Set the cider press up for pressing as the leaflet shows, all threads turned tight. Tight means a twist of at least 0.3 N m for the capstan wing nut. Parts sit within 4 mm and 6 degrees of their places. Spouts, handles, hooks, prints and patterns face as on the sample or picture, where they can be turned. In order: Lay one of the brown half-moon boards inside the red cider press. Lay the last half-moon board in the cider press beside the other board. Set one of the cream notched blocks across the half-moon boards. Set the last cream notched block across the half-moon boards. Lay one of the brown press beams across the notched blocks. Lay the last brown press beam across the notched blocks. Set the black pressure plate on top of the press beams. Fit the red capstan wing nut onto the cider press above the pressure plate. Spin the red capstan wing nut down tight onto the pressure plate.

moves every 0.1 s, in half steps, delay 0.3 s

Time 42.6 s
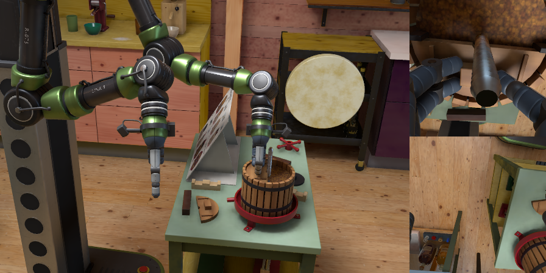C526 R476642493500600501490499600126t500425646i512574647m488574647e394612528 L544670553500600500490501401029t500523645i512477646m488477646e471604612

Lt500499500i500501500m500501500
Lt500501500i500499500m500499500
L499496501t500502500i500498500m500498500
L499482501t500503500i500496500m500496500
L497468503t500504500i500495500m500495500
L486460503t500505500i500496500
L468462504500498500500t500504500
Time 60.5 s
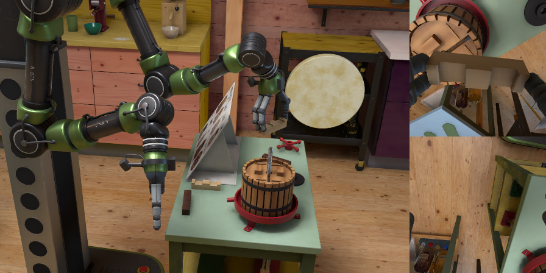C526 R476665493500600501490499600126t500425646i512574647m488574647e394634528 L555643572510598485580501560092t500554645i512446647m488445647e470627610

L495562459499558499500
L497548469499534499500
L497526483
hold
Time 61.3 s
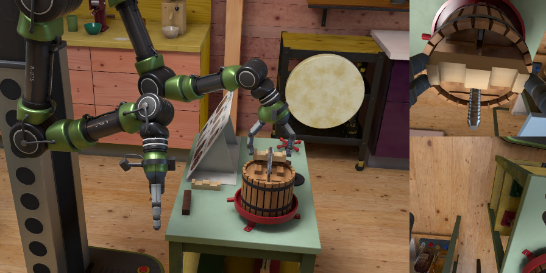C526 R476665493500600501490499600126t500425646i512574647m488574647e394634528 L553660561497598483599501489092t500554645i512446647m488445647e465630614

L499524501499500501500
L497528500
L497522497
L499512496
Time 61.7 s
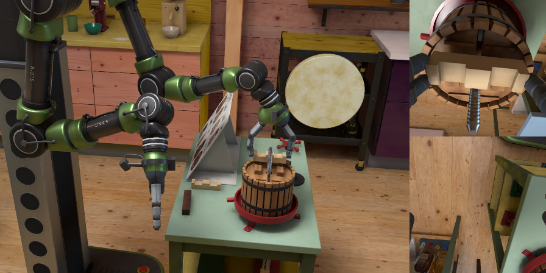C526 R476665493500600501490499600126t500425646i512574647m488574647e394634528 L553662560497598481599501489092t500554645i512446647m488445647e465630614

L497506497
L499506499
L497508500
L499508501
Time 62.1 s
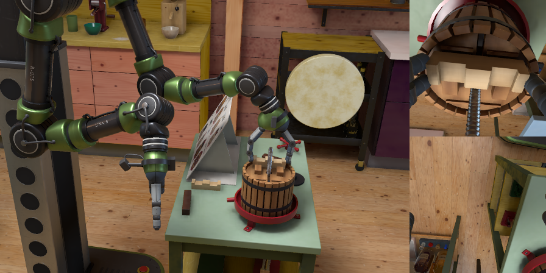C526 R476665493500600501490499600126t500425646i512574647m488574647e394634528 L553666560497598481599501489092t500554645i512446647m488445647e465630614

hold
hold
hold
L499500501t500494500i500506500m500504500
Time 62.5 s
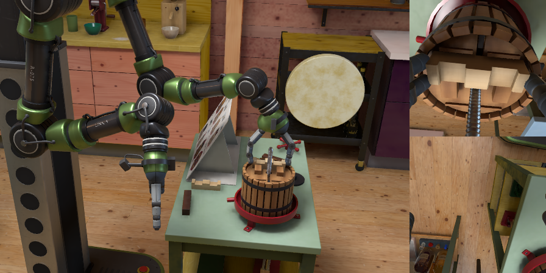C526 R476665493500600501490499600126t500425646i512574647m488574647e394634528 L553667560497598481599501489092t500554645i512446647m488445647e464630614

Lt500501500i500501500m500501500
Lt500501500i500498500m500498500
R499500504t500504500i500496500m500496500 L499496501t500503500i500497500m500497500
R503504517500492500500t500511500i500489500m500489500 L499480501t500503500i500496500m500496500
R509510537500482500500t500509503i500493502m500493502 L496462504t500507500i500494500m500494500
R520516568500468497500t500501499i500499499m500499499 L486438517500498500500t500505500i500496500m500497500
R529520593500454497500t500502500i500499500m500499500 L472424534500496500500m500498500
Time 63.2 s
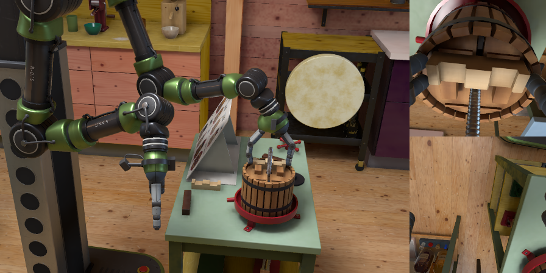C526 R476665494500600501490499600126t500427646i512571647m488571647e394634528 L553667560497598481599501489097t500557645i512444647m488443647e464630614

R535520613501442496500t500515502i500488502m500488502 L451420561500492500500
R538520624504434493500t500501499i500499499m500499499 L434426584503488500500
R539520631506430491500t500504500i500497500m500497500 L423438601504478501500
R541518633507430493500t500516501i500487501m500487501 L419448608506468500500
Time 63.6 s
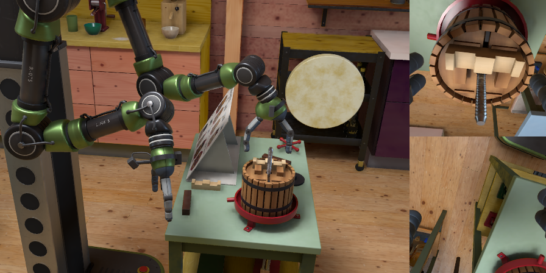C526 R480668506500600500469500595115t500434646i512566647m488566647e391634524 L551656563497598481600501491106t500562645i512439647m488439647e464630615

R542518634507434493500t500503500i500498500m500498500 L417458612507460501500
R545518634507436493500t500513501i500490501m500490501 L416468614510454501500
R543520635508440494500t500488497i500508498m500508498 L417476615511450503500
R543522635511442494500 L417484618511448503500
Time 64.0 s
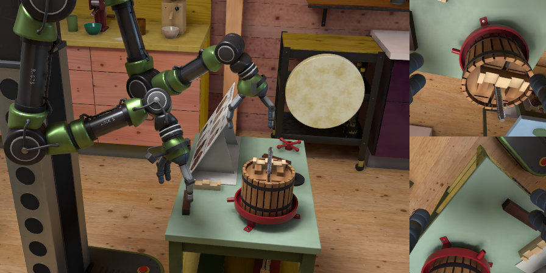C526 R487671528503600503433500574093t500446648i512556648m488556648e392634517 L537646581501599483600500506106t500562645i512439647m488439647e455634621

R543526635511446494500 L419494617511444506500
R543532633510450496500 L420508618510442507500
R543540633510454496500 L425524617510438507500
R543548627510458496500t500499500i500501500m500501500 L429538615510436507500
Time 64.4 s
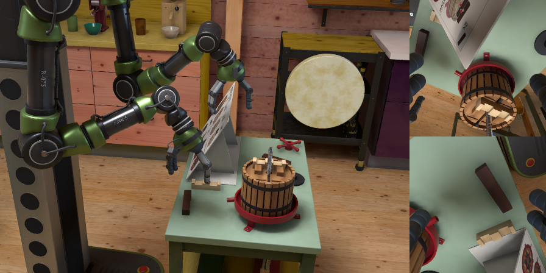C526 R495675552504599509411500545103t500440646i512560647m488560647e401636516 L523642601504599489594500535106t500562645i512439647m488439647e442637628

R539558614508464497500 L433556608510434507500
R533566597507474499500 L440570601509436506500
R522560569506482500500 L448580590507442507500
R513548541 L458582577506452506500
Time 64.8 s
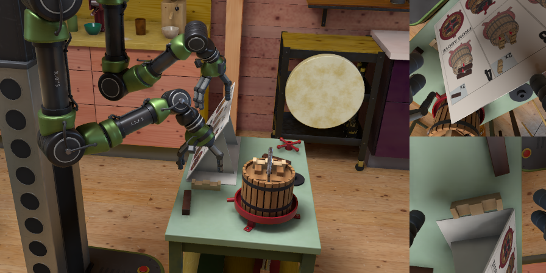C526 R503683576503599515402500519109t500437645i512562647m488562647e412637521 L510646622503600495574501567106t500562645i512439647m488439647e428637634

R506528517 L469568557503466503500
L480550537503480500500
L490528518
hold
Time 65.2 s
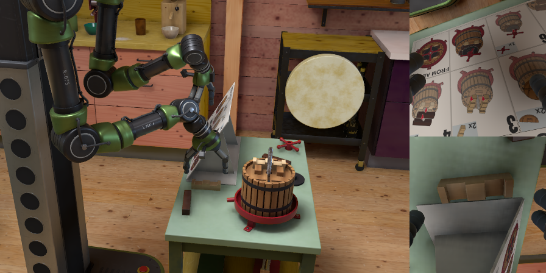C526 R506693587501598517400499509109t500436645i512563647m488563647e420637526 L502660638500600499547501588106t500562645i512439647m488439647e415635635

hold
L499498499500500500500
hold
R497500500
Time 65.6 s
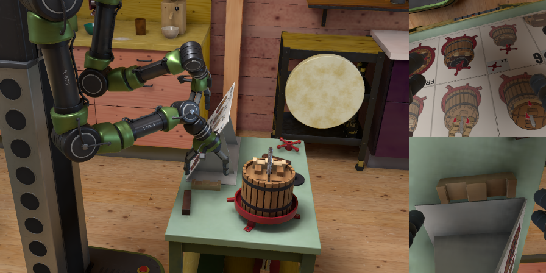C526 R507694588501598518400499509109t500436645i512563647m488563647e420637527 L500665641500600500542500591106t500562645i512439647m488439647e411634635

R497512500
R499526499
R499540499 L497500500
R499544499t500505500i500496500m500496500
R499540499t500508500i500494500m500494500
R497530500t500505501i500497501m500497501
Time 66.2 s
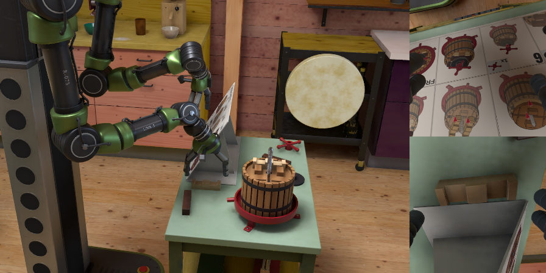C526 R507696588501598518400500509109t500436645i512563647m488563647e420637527 L500665641500600500542500591106t500562645i512439647m488439647e411634635

R497518500t500503500i500498500m500498500
Rt500505500i500496500m500496500
Rt500504499i500497499m500497499
Rt500503500i500496500m500496500
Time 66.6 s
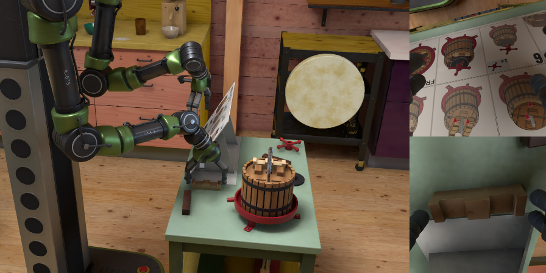C526 R507703588501598518400499509099t500442645i512558647m488558647e421637527 L500665641500600500542500591106t500562645i512439647m488439647e411634635

Ri500499500m500499500
Rt500506501i500496501m500496501
Rt500511501i500493501m500493501
R499496499t500513501i500491501m500491501
R499480499t500512500i500490500m500490500
R499458499
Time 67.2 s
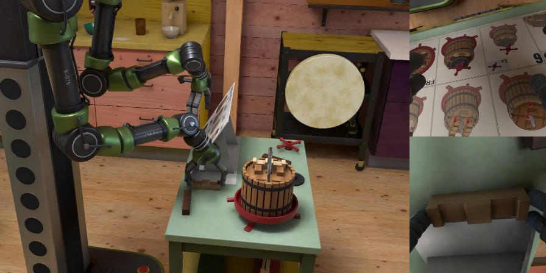C526 R507704588501598518400500509093t500445645i512556647m488556647e421637527 L500665641500600500542500591106t500562645i512439647m488439647e411634635

R501426496m500490501
R501398490
R507376476
R512368459499498499500
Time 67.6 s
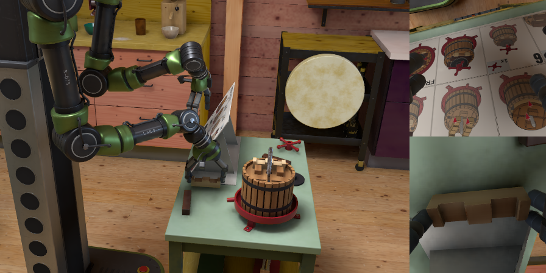C526 R507700587501598518400500509092t500446645i512555646m488555646e420637527 L500665641500600500542500591106t500562645i512439647m488439647e411634635

R525374438
R535386419500498500500
R549406402501502501500
R560426391500506500500
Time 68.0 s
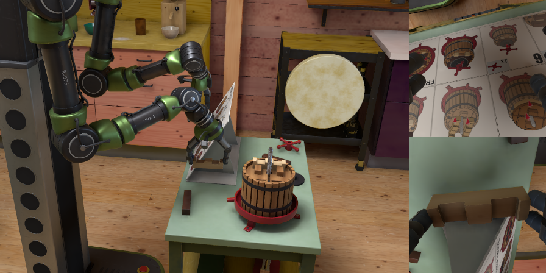C526 R509679583502598518400500508092t500447645i512555646m488555647e420637526 L500665641500600500542500591106t500562645i512439647m488439647e411634635

R570446386500508500500
R581458386500508500500
R594474393500506500500
R604486406
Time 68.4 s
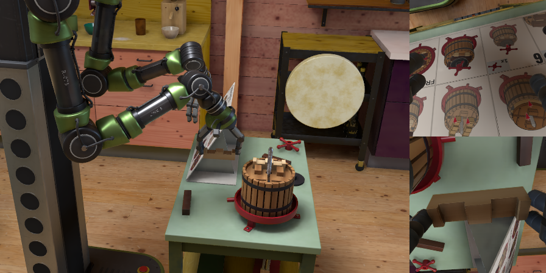C526 R518663565502598518400500510092t500447645i512555646m488555647e423637526 L500665641500600500542500591106t500562645i512439647m488439647e411634635

R611498430
R610504457
R590506482
R564506498499498499500
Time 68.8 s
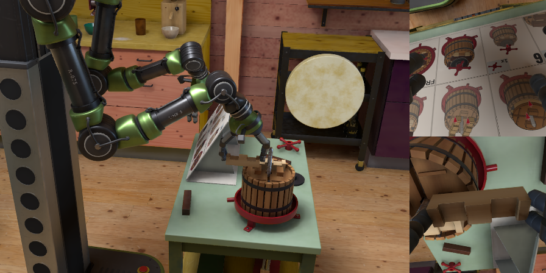C526 R535659547502598519401499513092t500447645i512555646m488555647e435635527 L500665641500600500542500591106t500562645i512439647m488439647e411634635

R534504503
hold
hold
hold
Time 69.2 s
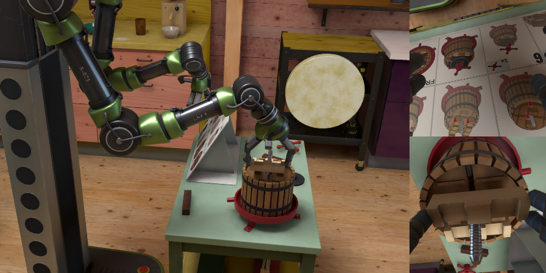C526 R551660544501598519401499512092t500447645i512555646m488555647e449631527 L500665641500600500542500591106t500562645i512439647m488439647e410634635

hold
R499506501503500497500
R499512499506502497500
R499524499
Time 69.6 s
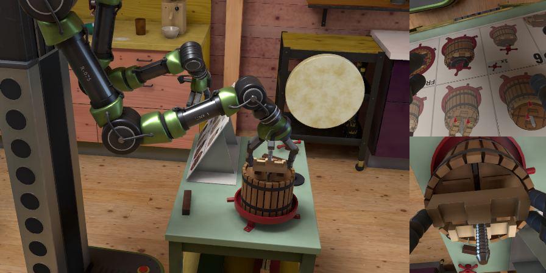C526 R552660544502598518401500512092t500447645i512555646m488555647e451630527 L500665641500600500542500591106t500562645i512439647m488439647e410634635

R497528500503500500500
R497522503
R499512504
R499506504
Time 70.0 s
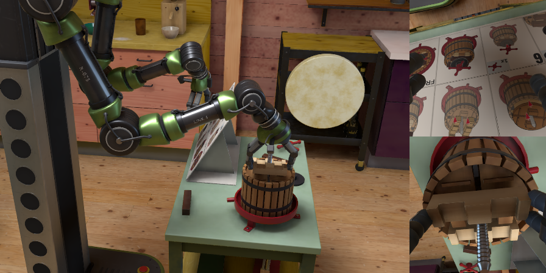C526 R552663544503598521401500513092t500447645i512555646m488555647e450631526 L500665641500600500542500591106t500562645i512439647m488439647e410634635

R499506501
R499506501
R497508500
hold
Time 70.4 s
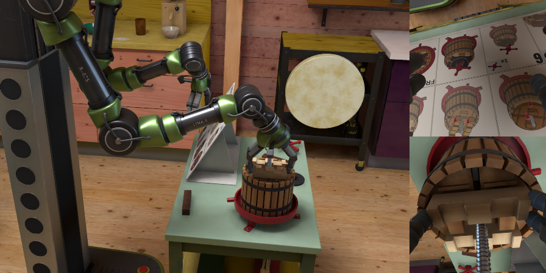C526 R552666544503598521401500512092t500447645i512555646m488555647e449631526 L500665641500600500542500591106t500562645i512439647m488439647e410634635

hold
hold
R500500500t500509500i500493501m500493500
Rt500503500i500498500m500498500
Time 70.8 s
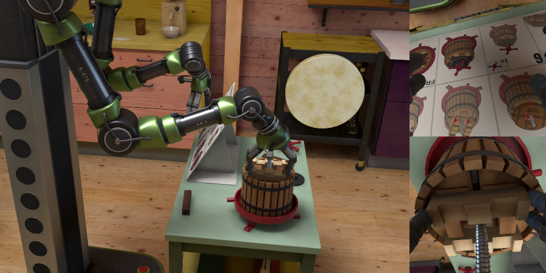C526 R552667545503598521401500512092t500447645i512555646m488555647e449631526 L500665641500600500542500591106t500562645i512439647m488439647e410634635

Rt500499500i500501500m500501500
R499496499t500498500i500502500m500502500 L500496500t500495501i500503500m500504500
R497480500t500497500i500503500m500503500 L510482499t500487501i500511500m500511500
R494464497t500496500i500504500m500504500 L521462496500502500500t500487500i500511500m500511500
R483454489500504500500t500493500i500504500m500505500 L545434494500504500500t500489500i500511500m500511500
R464456476500508500500m500502500 L568412491500506500500t500489500i500511500m500511500
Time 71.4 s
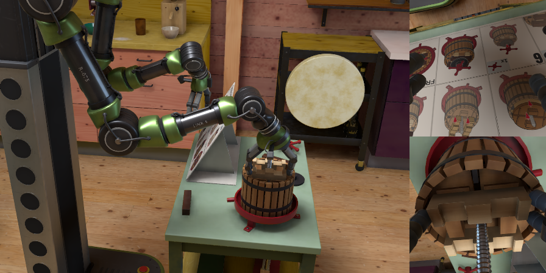C526 R552667545502598521401500512096t500445645i512557646m488557647e449631527 L500665641500600500542500591103t500560645i512441647m488441647e411634635

R435462458497518500500 L592404489501506499500t500488500i500511500m500512500
R408472440494528503500 L610408488501508499500t500489500i500512500m500512500
R389482430492542503500 L626434486501508499500t500488500i500512500m500512500
R381490425490550504500 L636466485t500488500i500512500m500512500
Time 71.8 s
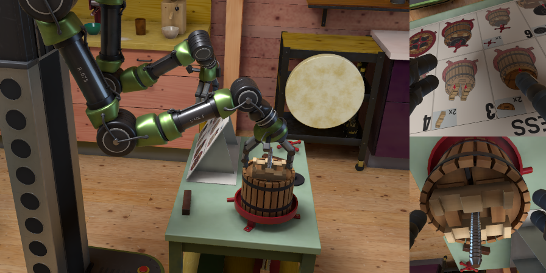C526 R548660542504598521401500515106t500438645i512561646m488561647e448631526 L509653640500600500544500590074t500545646i512454647m488455647e422636633

R379496423489556506500 L638510482500504500500t500496500i500504500m500503500
R379498423490558507500 L634546481499504501500t500495499i500504499m500504499
R379502423490562507500 L621578479t500497500i500504500m500504500
R381504422492564509500 L610598479499504499500t500496499i500503499m500503499
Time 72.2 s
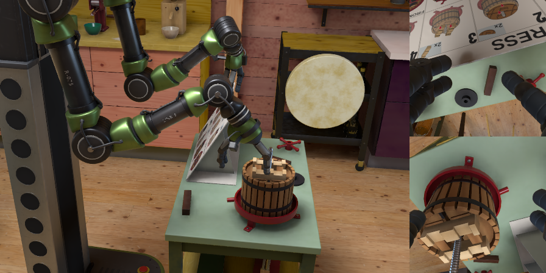C526 R529657529507599515408500540106t500438645i512561646m488561647e433635524 L532643638500600500548500588046t500531646i512468647m488468647e449636630

R382508423490566510500 L597612478500504497500t500493498i500505499m500505499
R383510425492568511500 L590622477t500499500i500501500m500501500
R383512425492570511500 L583628475500504497500t500496499i500503500m500503500
R386516425494570511500 L578630475t500502501i500501501m500501501
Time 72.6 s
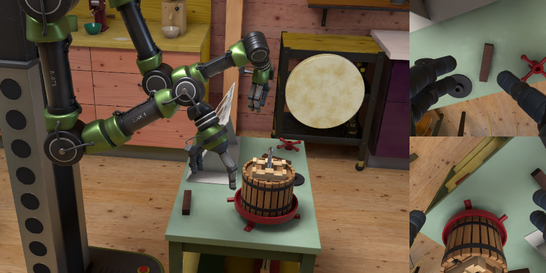C526 R509657515507599507430500571106t500438645i512561646m488561647e415637523 L554657634498600500550501587039t500528645i512471646m488472646e465632628

R393522429496566510500 L572626475500504497500t500498500i500502500m500502500
R403528436497558509500 L563616478500504497500t500502501m500500501
R425530451497542506500 L548592483
R449528469497526503500 L531564488
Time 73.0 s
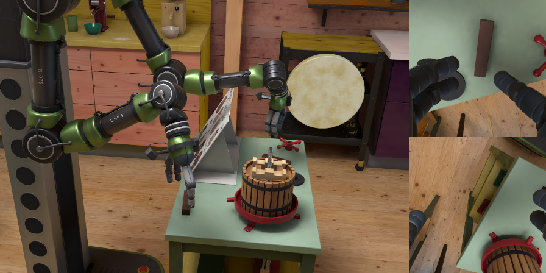C526 R489659502503600501465500594106t500438645i512561646m488561647e402636524 L570679630498600500551501586034t500525645i512474646m488474646e474627627

R473518485499512501500 L516536493
R489508494 Lt500501500
L499504499499502499500
R497500500
